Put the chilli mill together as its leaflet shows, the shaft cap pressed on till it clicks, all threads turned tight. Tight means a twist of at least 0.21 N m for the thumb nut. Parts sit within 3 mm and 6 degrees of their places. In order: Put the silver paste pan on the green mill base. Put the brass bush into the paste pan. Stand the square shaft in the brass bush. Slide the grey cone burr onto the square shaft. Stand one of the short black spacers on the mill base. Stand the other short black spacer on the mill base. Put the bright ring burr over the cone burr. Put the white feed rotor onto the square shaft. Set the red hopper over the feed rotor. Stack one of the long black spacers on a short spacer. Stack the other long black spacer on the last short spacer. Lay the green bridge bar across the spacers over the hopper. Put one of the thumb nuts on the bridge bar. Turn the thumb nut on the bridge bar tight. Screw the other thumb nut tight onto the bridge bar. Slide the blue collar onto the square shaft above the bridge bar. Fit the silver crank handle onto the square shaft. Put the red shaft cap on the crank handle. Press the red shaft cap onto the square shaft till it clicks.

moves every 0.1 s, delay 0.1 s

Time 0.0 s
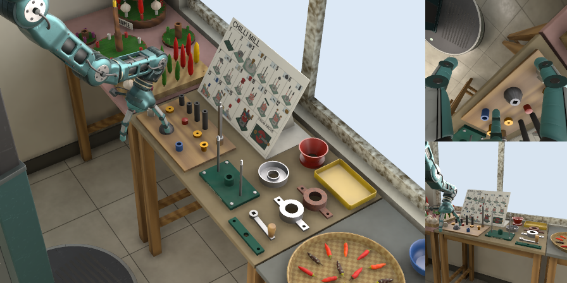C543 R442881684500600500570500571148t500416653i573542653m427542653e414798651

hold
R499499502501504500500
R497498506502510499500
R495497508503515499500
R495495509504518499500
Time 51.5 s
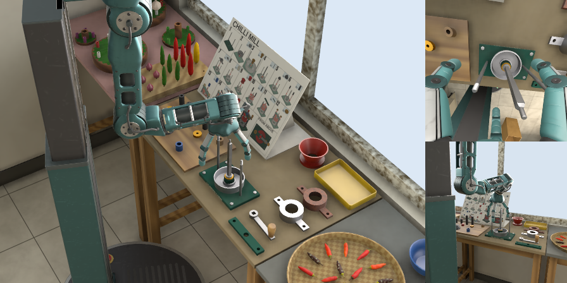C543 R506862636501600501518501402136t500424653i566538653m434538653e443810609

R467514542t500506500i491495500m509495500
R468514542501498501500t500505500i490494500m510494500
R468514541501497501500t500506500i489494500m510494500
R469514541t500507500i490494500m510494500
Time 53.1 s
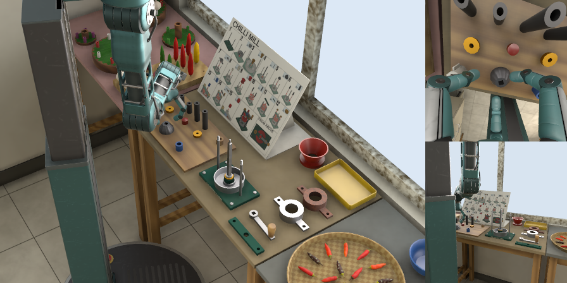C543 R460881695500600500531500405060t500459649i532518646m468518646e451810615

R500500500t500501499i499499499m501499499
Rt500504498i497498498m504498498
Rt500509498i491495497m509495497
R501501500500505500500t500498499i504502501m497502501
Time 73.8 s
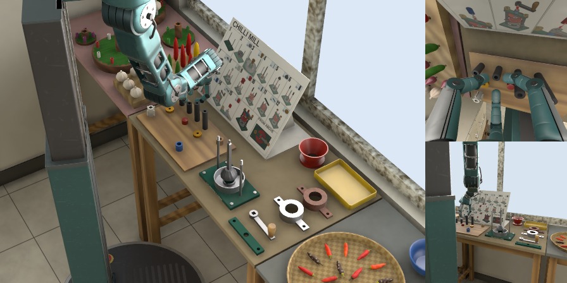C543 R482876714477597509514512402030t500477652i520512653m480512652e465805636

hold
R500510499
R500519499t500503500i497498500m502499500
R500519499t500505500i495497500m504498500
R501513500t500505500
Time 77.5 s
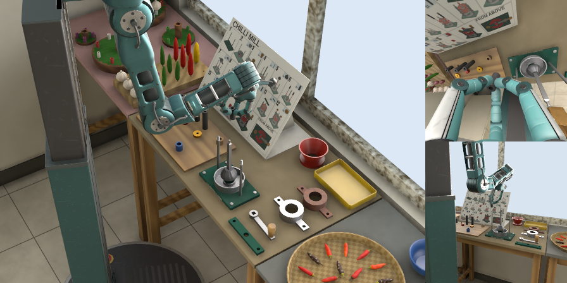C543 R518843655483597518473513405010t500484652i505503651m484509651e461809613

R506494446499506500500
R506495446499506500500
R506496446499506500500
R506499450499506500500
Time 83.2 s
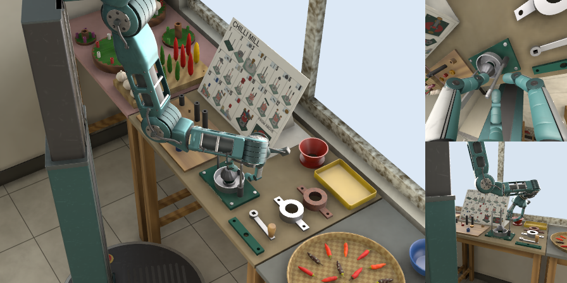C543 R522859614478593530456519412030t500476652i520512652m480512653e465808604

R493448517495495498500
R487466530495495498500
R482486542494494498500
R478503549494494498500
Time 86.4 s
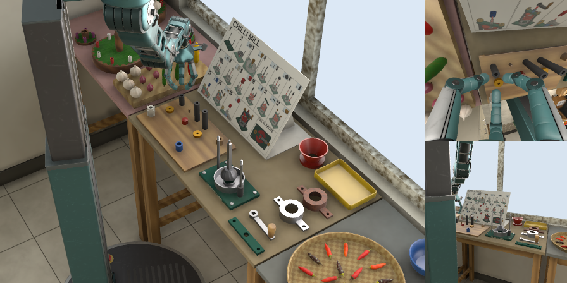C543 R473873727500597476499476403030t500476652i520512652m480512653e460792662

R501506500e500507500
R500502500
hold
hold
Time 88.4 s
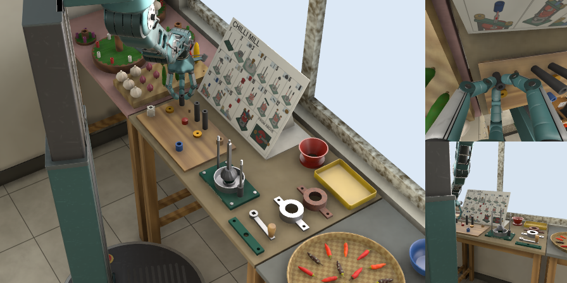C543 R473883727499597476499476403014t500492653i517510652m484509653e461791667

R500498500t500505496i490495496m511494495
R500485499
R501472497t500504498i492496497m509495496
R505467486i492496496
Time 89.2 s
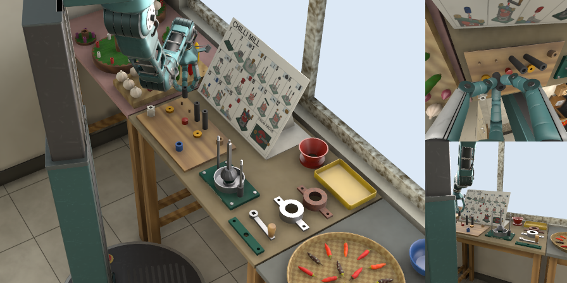C543 R477866715500597477499477403010t500494651i515509652m486508652e460803650

R519477451m512493493
R519479450i489495494
R519481450i489495495
R519481450i489495495
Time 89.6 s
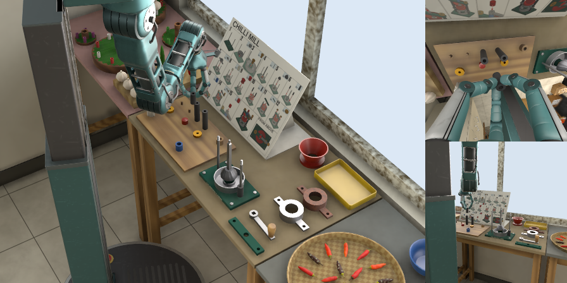C543 R485856695499597477499477403010t500494651i515509651m486508652e459810633

R520482449i488495495m512494494
R520482449i488495494
R520483449i488495494m512494494
R520483449i488495494m512494494
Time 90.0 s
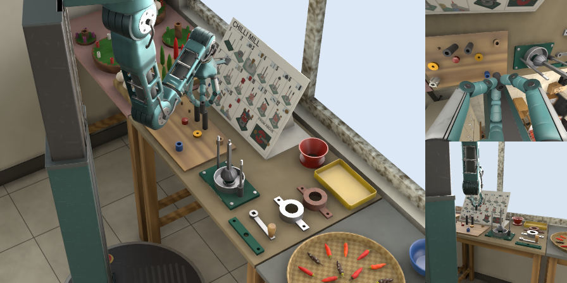C543 R493849674499597477499477403010t500494651i515509652m486508652e457812621

R520484449i488495494
R519486450i488495494
R519490452499500499500i488495494
R515497461i488495494
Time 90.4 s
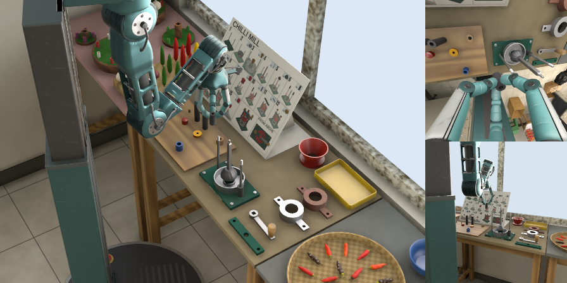C543 R501842653500597477499477403010t500494651i515509651m486508652e455813614

R510505477i488495494
R505509490t500503498i490497495m511495494
Rt500502499i491498497m509496496
R500502500499500500500i491498497m509496496
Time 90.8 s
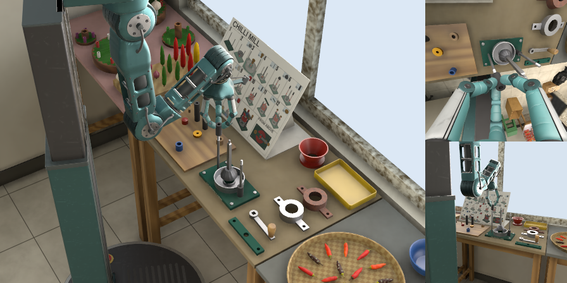C543 R504844644500597476499476403010t500493651i516509651m486508652e453813612

Ri491498497m509496496
R500500500i491497496m509496496
R500501500i491497496
R499504501i491498496
R499505501499500499500i491498496m509496495
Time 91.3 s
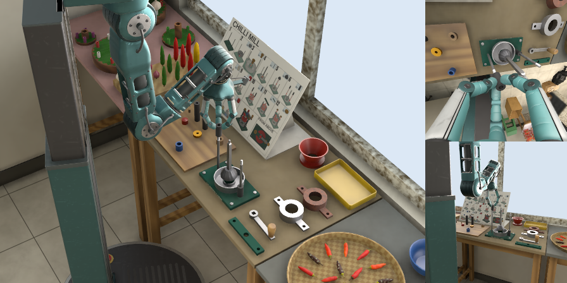C543 R504844644500597476499476403011t500493651i516509652m486508652e452813612

R500505501i491498496m509496495
R500505500i491498496m510496495
R500506500i491498496m509496496
R500506500i491498496m509496496
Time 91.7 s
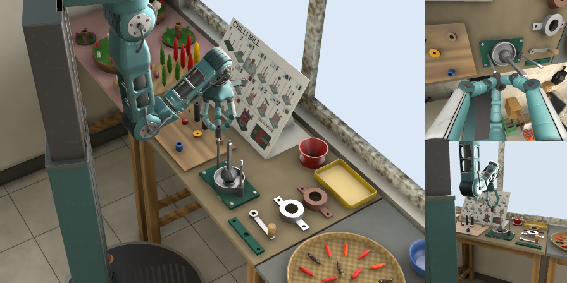C543 R504846644501597475499475403011t500493651i516509652m486508652e451813611

Rt499502499i491498496m509496496
Ri491498496m510495495
Ri491498496m510495495
Ri491498496m510495495
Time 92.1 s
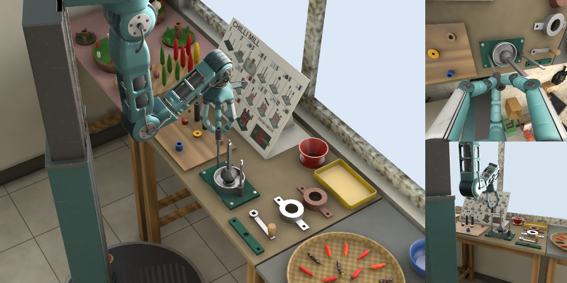C543 R504848644501597475499475403011t500493651i516509651m486508652e451813611

R500502500500499500500i491498496m510495495
R500512500497497500500i491498496m510495495
R499524500494494500500i491498496m510495495
R499533501492492500500i490498496m510495495
R499537501491492500500i490498496m510495495
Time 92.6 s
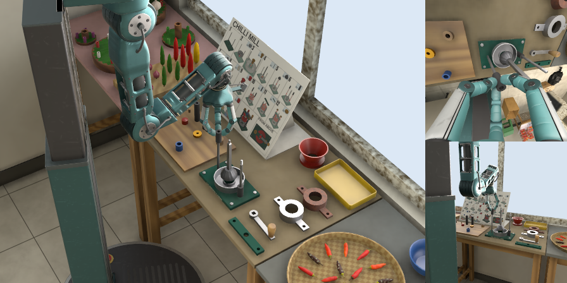C543 R504853644502596471503471404011t500493651i516509651m486508651e450813610

R499538501491492500500t499503499i489497496m511495495
R499538500493493500500t499504498i488497495m512494494
R500537500496496500500t499505498i486496494m513494494
R500535500i486496493m513494493
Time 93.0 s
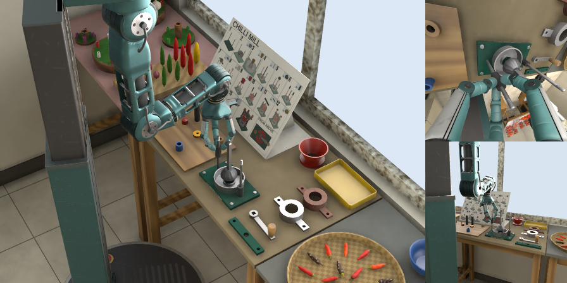C543 R504869644506591459514459410011t500493651i516509652m487508651e451813611

R500529499i486496493m513494493
R500522499i486496493m513494493
R500514499t499504498i486496494m512494494
R500509500t499503498i490497495m509496495
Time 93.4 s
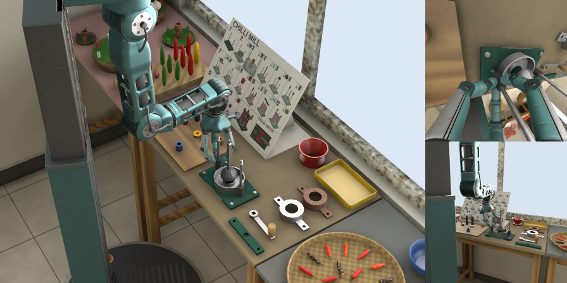C543 R504882644506591458515458411010t500494651i516509651m487508652e451813611

Rt500501500i496499499m503498499
R500501499t500499500i501500500m499500500
Rt500499500
Rt500498500i501501500m499501500
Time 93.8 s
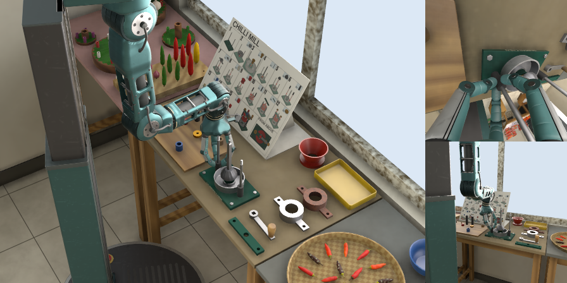C543 R504884644506591459515458410012t500493652i516510652m486508652e451813612

Rt500497500i502501500m498501500
Rt500492500i505503500m495503500
Rt500486500i507504500m494504500
Rt500489500i505503500m496502500
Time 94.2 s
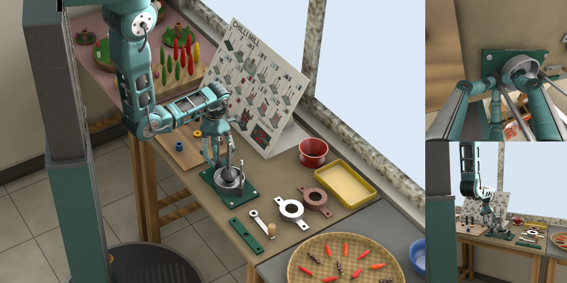C543 R504884644506591458515458410018t500489652i519511652m483510652e451813611

Rt500494501i501501501m499501501
Ri498499501m501499501
Ri497498500m502499500
Ri496498500
hold
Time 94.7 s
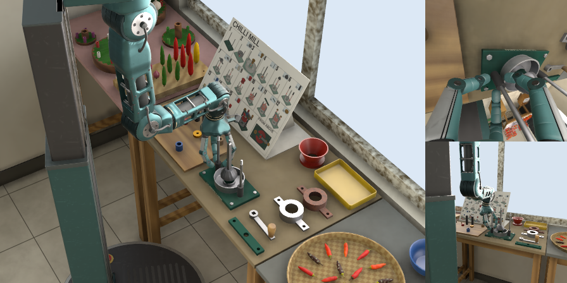C543 R504884644506591458514458410029t500478652i521512653m481511653e451813611

hold
R501482500501502500500
R501462500503504500500
R501450500504506499500
R501447499504507500500
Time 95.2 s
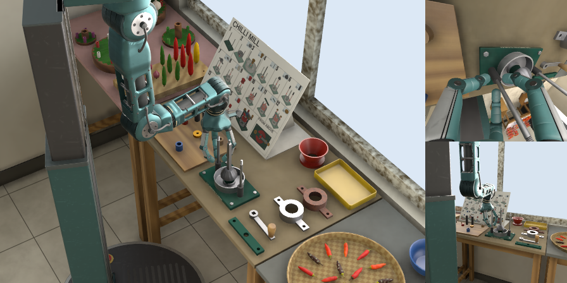C543 R504873644505592461511461409027t500478653i519511653m481511652e450813610

R502445498504508500500
R505444498504508500500
R508446497504509500500
R515450494504509500500
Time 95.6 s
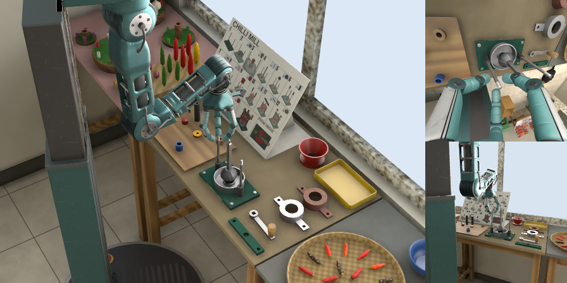C543 R505851644502594467500467406027t500478653i519511653m481511652e453813612

R528471489503507500500
R542495484502506500500
R548511481502505501500
R550515480502504500500
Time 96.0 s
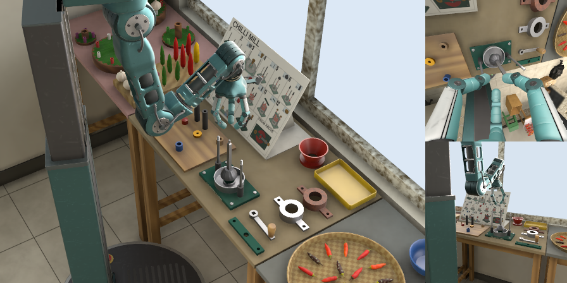C543 R518842639499596472490472405027t500478653i519511653m481511652e465812616

R549517479502504499500
R547518478502504499500t500497500i502501500m498501500
R545519476503505499500t500491500i507504500m493504500
R543519474503505499500t500486500i511507500m488507500
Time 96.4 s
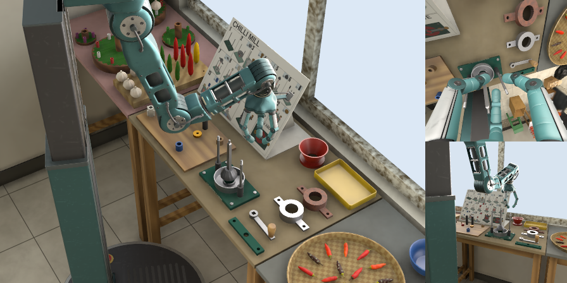C543 R536848631497597475485474404027t500478653i519511653m481511652e474810615

R539521472503505499500t500483500i515509500m485509500
R534522470503505499500t500483500i516509500m484510500
R526522467503505498500t500483500i517510500m483510500
R519523466503505498500t500487500
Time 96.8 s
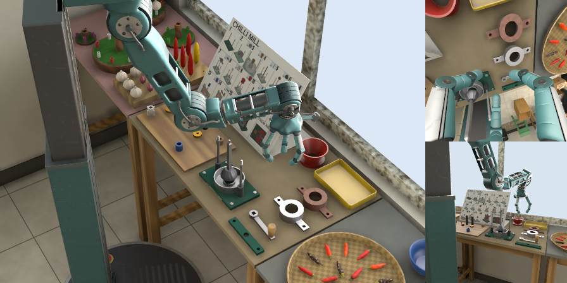C543 R553857619495598479478479405062t500460653i534519653m466519652e486805612

R512526470502505499500
R509528476502504499500
R506529483
R505527488501502499500
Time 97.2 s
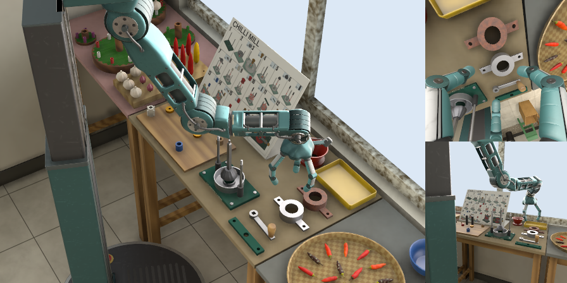C543 R559868607495599484471483406088t500447653i545526653m455526652e491803606

R502523493
R501518497
R500514499
R500510500
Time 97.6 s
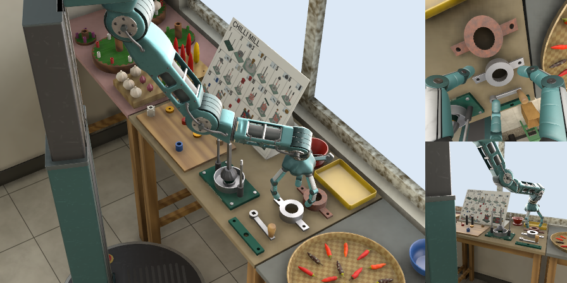C543 R560878603495599485469484406089t500447653i546526653m455526652e494801604

R500505500
hold
R500500500
hold
R500502500
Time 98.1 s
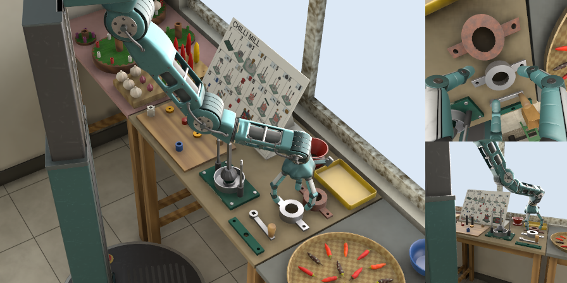C543 R560880603495599485469484406089t500447653i546526653m455526652e495800604

R500510500
R500518501
R500519501
R500514500t500503500i498499500m502499500
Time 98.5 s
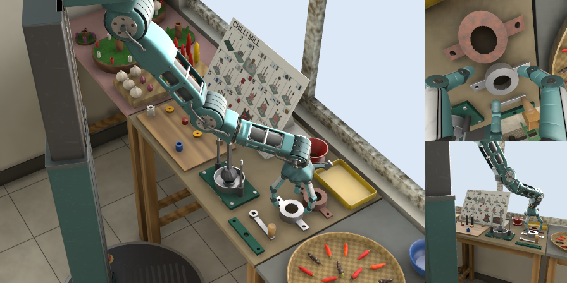C543 R560886603495599485469484406089t500447653i546526653m455526652e497799604

R500507500499500501500t500505500i496498500m504497500
R500502500498500501500
R500500501498500500500t500505500i496498500m504497500
R500500501498500500500t500505500i496497500m499500500
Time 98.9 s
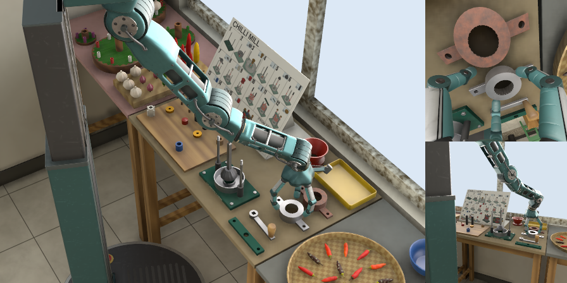C543 R560888603494598483469482407082t500451653i543525653m457525652e501797604

R500500501497500501500t500505500i499500500
R500501501497500501500t500505500m499500500
R500501501497500501500t500505500
R500500500497500501500t500505500
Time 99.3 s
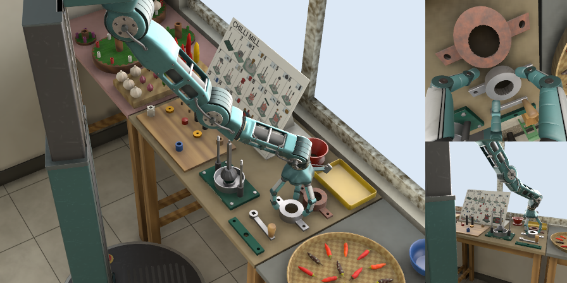C543 R560889603493598479469478407078t500457653i542524653m456525652e501796605

R500500500497500501500t500506500
R500501500498500501500t500506500
R500501500498500501500t500506500
R500500500497500501500t500506500
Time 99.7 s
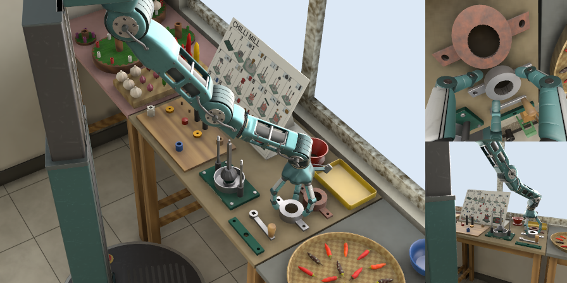C543 R560889603492597475470474408073t500464653i542524653m456525652e502795606

R500500501497500501500t500506500
R500501500497500501500t500506500
R500501500t500506500
R500500501498500501500t500506500
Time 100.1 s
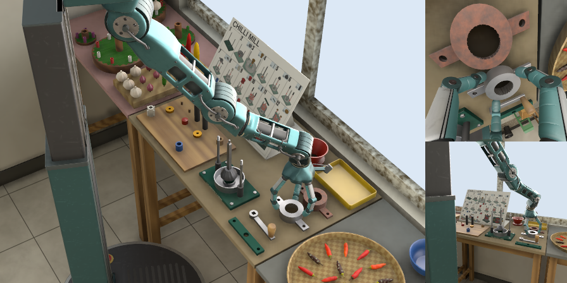C543 R560889603490595471470470409068t500472653i542524653m456525653e504794607

R500500500t500501500i499499500m501499500
R500500500499500500500t500511495i484491496m516491497
Rt500521489i469482490m531482491
Rt500529484i460477483m540477484
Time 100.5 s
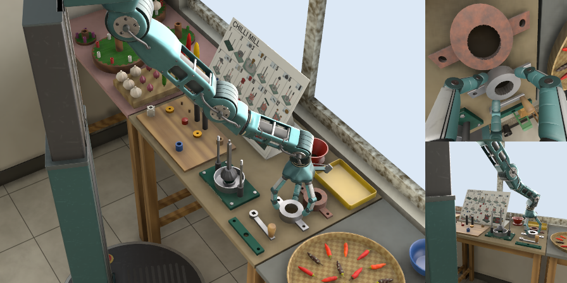C543 R560889603490595470470468410063t500475652i540523652m458524652e505793607

Rt500527485
Rt500525486
Rt500522488i461478483m539478484
hold
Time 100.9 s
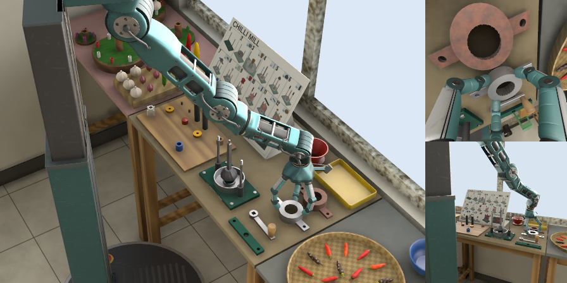C543 R560889603490595470470468410059t500480650i540523652m459524652e505794607

Rm539478484
Rt500521489i460478482m539479483
Ri460478482m540479483
Ri460478482m540479483
Ri460479482m540479483
Ri460479482m540480483
R500498500i460479482m540480483
Ri459479482m540480483
R500499500i459479482m540480483
Ri459479482m540481483
R500497500i459480482m541481483
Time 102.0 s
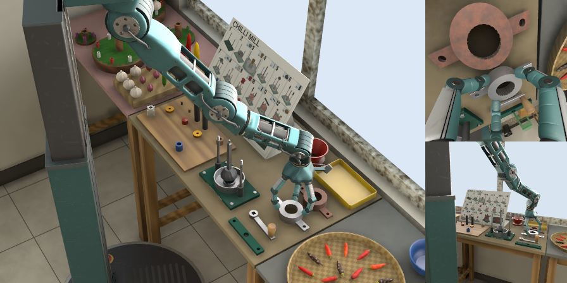C543 R560889603490595470470468410059t500480650i540523652m459524652e504794607

R500493500t500520490i459480482m541481483e499495500
R500490500i459480482m541481483e501489500
R501491500i459480482m541482483e502489500
R499496501i459480482m541482483
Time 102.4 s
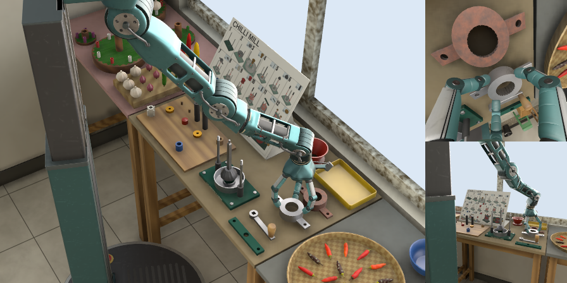C543 R560886603490595470470468410059t500480650i540523652m459524652e504792607

Ri459480482m541482483
R500499500i459481482m541482483
Ri459481482m541482483
Ri458481482m541482483
